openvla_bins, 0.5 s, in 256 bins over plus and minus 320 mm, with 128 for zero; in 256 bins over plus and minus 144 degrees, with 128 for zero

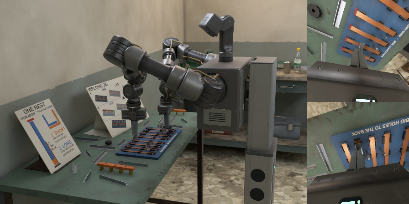R 72 125 1947, 3 97 25, -34 24 -91, 0. L -88 148 1740, 3 97 24, 99 0 -13, 0. Base. Camera 655, -3 -97 -24

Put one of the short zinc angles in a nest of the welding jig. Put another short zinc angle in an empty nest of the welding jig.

128 129 128 128 128 128 1 148 126 132 130 176 140 0 128 128 128
